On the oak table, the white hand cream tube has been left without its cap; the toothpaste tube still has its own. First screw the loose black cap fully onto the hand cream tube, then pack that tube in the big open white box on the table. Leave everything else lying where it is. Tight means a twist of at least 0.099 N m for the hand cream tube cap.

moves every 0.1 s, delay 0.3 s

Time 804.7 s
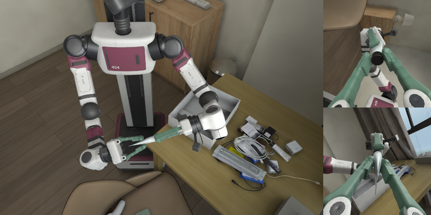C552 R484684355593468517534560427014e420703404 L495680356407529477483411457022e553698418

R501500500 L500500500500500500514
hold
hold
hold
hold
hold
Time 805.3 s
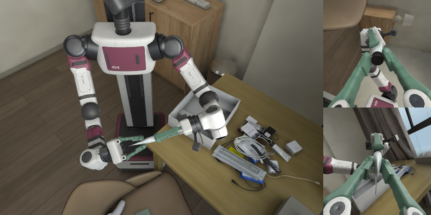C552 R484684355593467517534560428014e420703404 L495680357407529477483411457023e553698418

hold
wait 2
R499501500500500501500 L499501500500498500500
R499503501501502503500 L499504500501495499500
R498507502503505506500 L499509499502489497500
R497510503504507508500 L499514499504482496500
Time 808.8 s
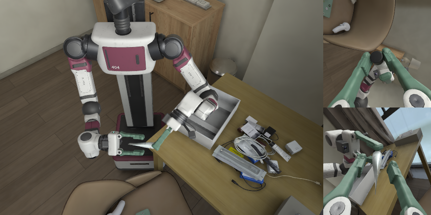C552 R482694357599495491498574433046e415715417 L493694355439553441493422437022e554703425

R489500502 L506500500
R481501502 L510500500
R472501503 L513500500
R471500503 L515501503501501499500
R477500502 L514502508503502498500
R487500502 L517505517506505496500
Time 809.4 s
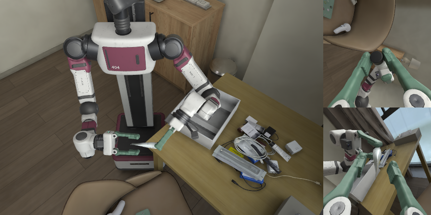C552 R477694358599495491498574433046e412716417 L496694355439553441493422437022e556701426

R495500501 L524509529509508493500
L531511538511511491500
L534512544513513490500
L535513547515513489500
L536513548515514489500
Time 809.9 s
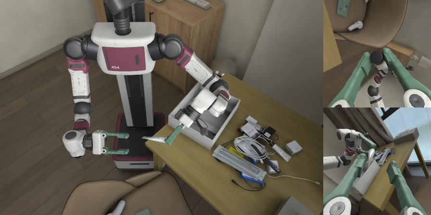C552 R467694358599495491498574433046e404717419 L508697365439564453480430431022e566695432

L536513548515515490500
L537513548515514490500
L537512548515514491500
L537512549515515491500
R500500500 L538512549516515491500
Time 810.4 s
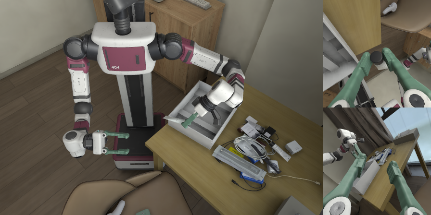C552 R467694358599495491498574433046e404717418 L527704390445583488451456425022e579678448

L538512548516515491500
L535511545515514492500
L532512540514513493500
L525517532511510495500
L516525521507506497500
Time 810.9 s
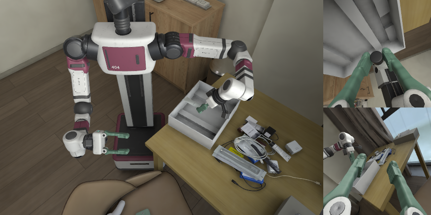C552 R467694358599495491498574433046e404717418 L547710416460588525427486433022e583661459

L509532511504504498500
L504539504
L501540500
L500537500
L499530500
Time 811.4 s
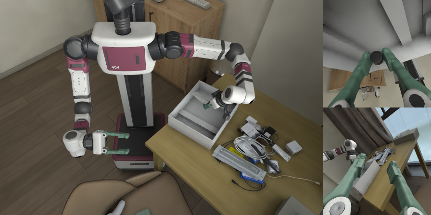C552 R467694359599495491498574433046e405717418 L557724429470585542418499443022e582667463

L499521500
L500513500
L500508500
L500505500500500500513
hold
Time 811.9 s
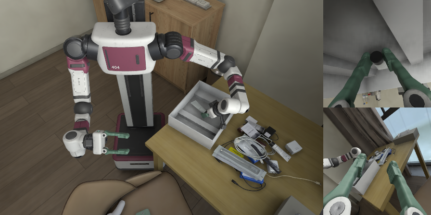C552 R467694358599495491498574433046e404717418 L557740429470585542418500443022e577685464

hold
hold
hold
hold
hold
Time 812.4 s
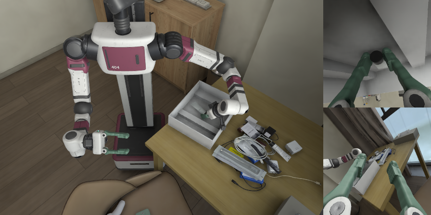C552 R467694359599495491498574433046e405717418 L556742428470586542418500443026e576687464

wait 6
R501500500
hold
hold
L501494501
L501485501
L500471500
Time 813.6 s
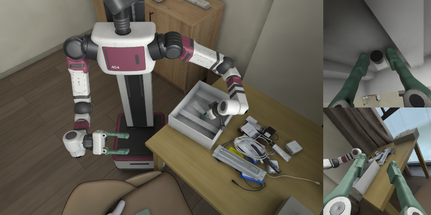C552 R467694358599495491498574433046e405717418 L556742428470586542418500443035e576687464

L499459500
L499454500500500500500
R500500500 L500456501
L500467501
L499479500
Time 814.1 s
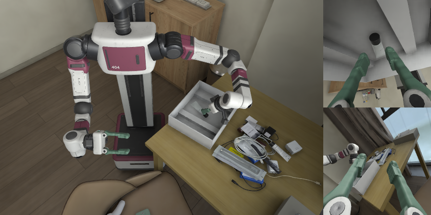C552 R467694358599495491498574433046e405717418 L557730428470586542418500443035e580676464

L500490500
L500497500
hold
hold
hold
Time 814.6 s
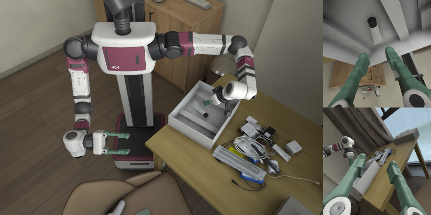C552 R467694358599495491498574433046e405717418 L557714429471586542418500443035e583657463

hold
hold
hold
hold
hold
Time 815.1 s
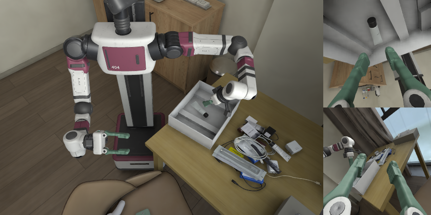C552 R467694358599495491498574433046e405717418 L557714428470586542418500443035e583657463

hold
hold
hold
hold
hold
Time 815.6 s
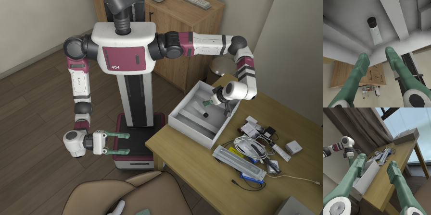C552 R467694358599495491498574433046e405717418 L557715428470586542418500443035e583657463

done
